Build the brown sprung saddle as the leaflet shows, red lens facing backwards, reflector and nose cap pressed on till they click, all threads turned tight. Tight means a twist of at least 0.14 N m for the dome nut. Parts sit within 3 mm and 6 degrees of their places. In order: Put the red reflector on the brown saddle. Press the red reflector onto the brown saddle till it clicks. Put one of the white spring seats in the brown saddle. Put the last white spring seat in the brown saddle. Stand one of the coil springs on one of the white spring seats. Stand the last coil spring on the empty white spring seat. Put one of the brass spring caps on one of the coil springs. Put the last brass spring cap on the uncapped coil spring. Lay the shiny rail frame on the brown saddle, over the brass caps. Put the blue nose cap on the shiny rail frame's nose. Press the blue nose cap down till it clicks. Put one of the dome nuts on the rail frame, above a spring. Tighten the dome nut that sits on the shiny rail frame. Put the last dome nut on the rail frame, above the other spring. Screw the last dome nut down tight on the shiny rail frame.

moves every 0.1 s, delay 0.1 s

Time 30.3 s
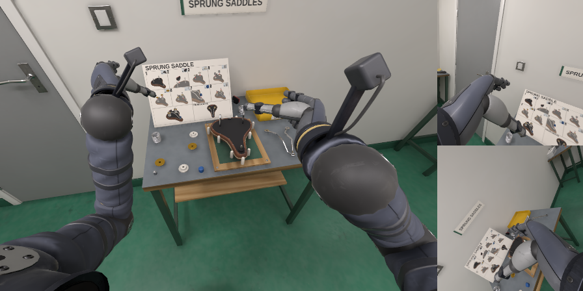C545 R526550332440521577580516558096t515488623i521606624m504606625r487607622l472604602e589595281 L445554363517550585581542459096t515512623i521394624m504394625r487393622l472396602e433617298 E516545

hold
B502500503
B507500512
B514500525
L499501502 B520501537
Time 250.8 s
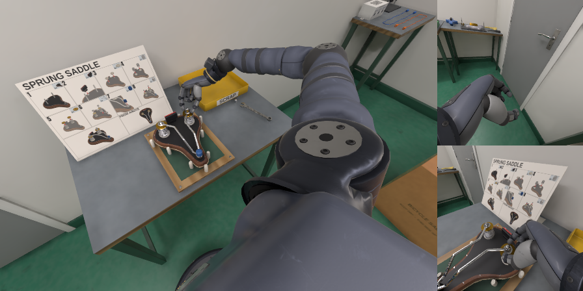C554 R470621385477582447408500540012t514528624i515566626m506543574r490540566l478539559e562560355 L358620251468567567590500543019t515477625i515430625m507456574r490459566l479461560e411602152 E450553

Rt501505500i501494500
hold
Ri500494500
Rt500504500i500494500
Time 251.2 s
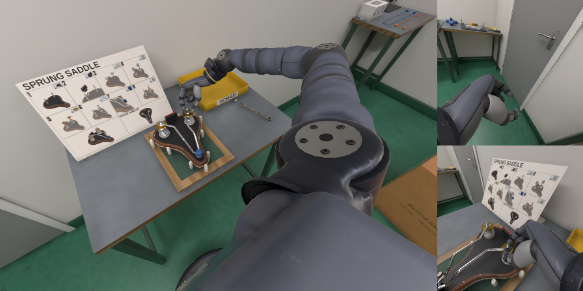C554 R470621385477582447408500540005t515532624i516561626m506543574r490540566l478539559e562559355 L358620251468567567590500543019t515477625i515430625m507456574r490459566l479461560e411602152 E450553

Rt500504500i500499499
Ri500500499
Rt500504500
Rt501513495i503482494m500500499r500500499
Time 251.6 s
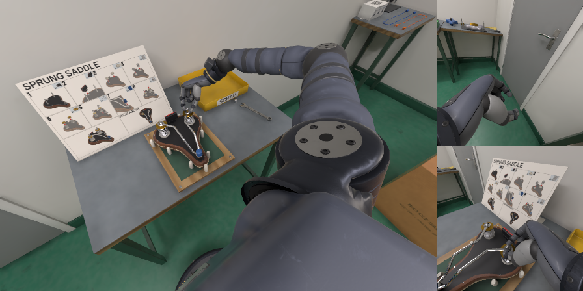C554 R470621385477582447408500540001t515536625i516561625m506543574r490540566l478539559e562559355 L358620251468567567590500543019t515477625i515430625m507456574r490459566l479461560e411602152 E450553

Rt504531485i507464483m500500497r500500497l501501498
Rt507544471i511452467
R500500500500502500500t507544471i511453466m500500497r500500497l501500497
R501500499500508500500t507544471i511453466m500500497r500500497l500500498
R501500499500514499500i511452465m500500497l500500498
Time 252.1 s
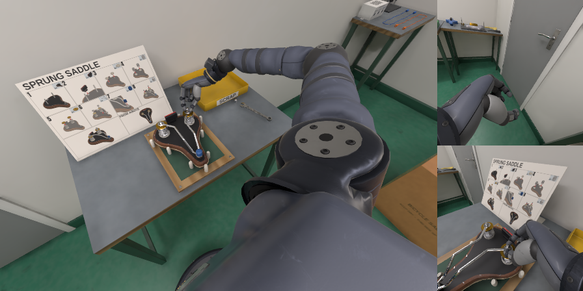C553 R470621385475582448410500543000t515539623i516560626m506544571r490540563l479540557e564559354 L358620251468567567590500543019t515477625i515430625m507456574r490459566l479461560e411602152 E450553

R501500500500516499500t508541473m500500497r500500497l500500498
R501500501500517499500i511450464m500500497r500500497l500501498
R501500501500517500500
R501500502500517500500t511539475m500500497r500501497l500501498
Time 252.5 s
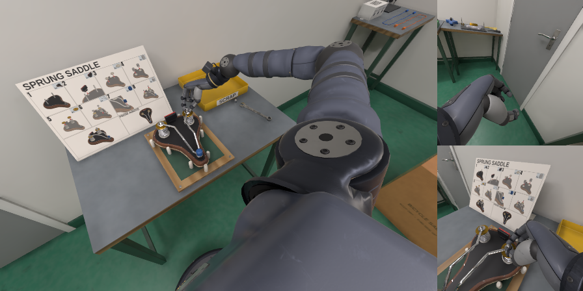C553 R470622385464582455422500563000t512541622i517561626m506544567r491540559l479540554e570556351 L358620252468567567590500543019t515477625i515430625m507456574r490459566l479461560e411602152 E450553

R502500502500517499500
R502500502500516499500i511449463m500500497l500501498
R502500502500516500500t514538475m500501498r499501499
R502500502500516500500
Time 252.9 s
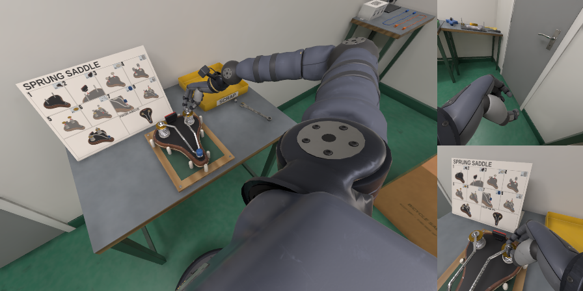C553 R470621385455582465439501579000t509542621i517561626m506544564r491541557l478541552e575554350 L358620252468567567590500543019t515477625i515430625m507456574r490459566l479461560e411602152 E450553

R502501502500516500500
R502500503500515500500t517537476r500501499l500500499
R502500503501510500500
hold
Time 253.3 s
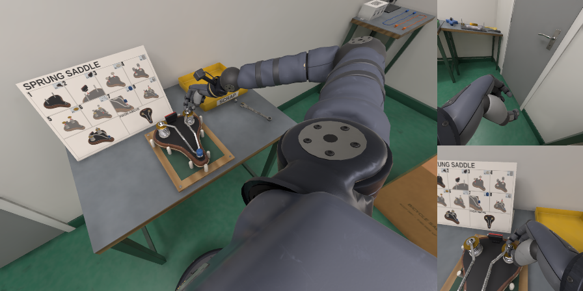C553 R470621384449582474456501590000t508543621i517561626m506545563r490542556l478542551e576553349 L358620252468567567590500543019t515477625i515430625m507456574r490459566l479461560e411602152 E450553

hold
R502500505500501500500
Rt519537476i511450464r500501500
hold
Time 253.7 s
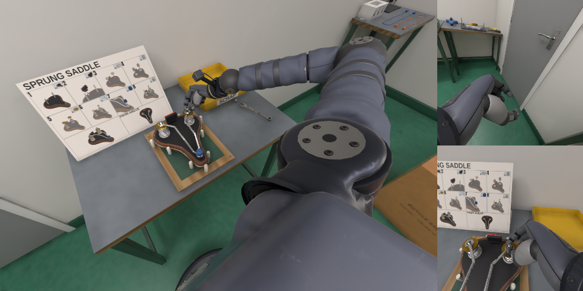C553 R470621384448582475458501591000t508543621i517561626m506545563r490543556l478542551e576553349 L358620252468567567590500543019t515477625i515430625m507456574r490459566l479461560e411602152 E450553

hold
R500500501500500500500
Rt519538475i511451465
hold
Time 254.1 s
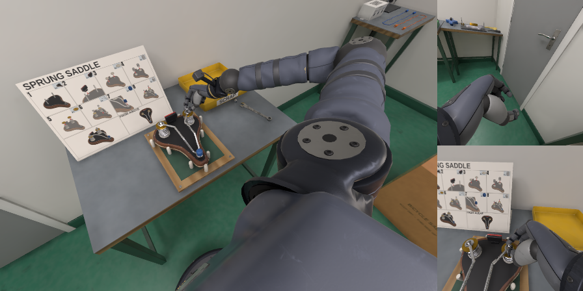C553 R470621384448582475457501590000t509543621i517561626m506545563r490543556l478542551e576553348 L358620252468567567590500543019t515477625i515430625m507456574r490459566l479461560e411602152 E450553

hold
R500500500500500500500
hold
hold
